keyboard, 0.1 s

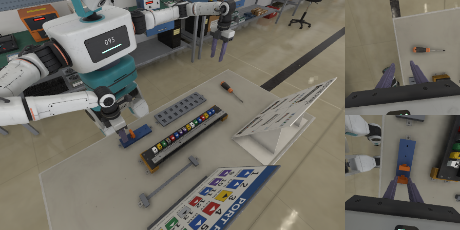R -245 625 398, 0 100 0, 61 0 -79, 33. L 264 496 886, 0 100 0, 61 0 -79, 54. Base. Camera 679, -1 76 65, 100 1 0

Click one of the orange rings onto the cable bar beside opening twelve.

R> r19 x33
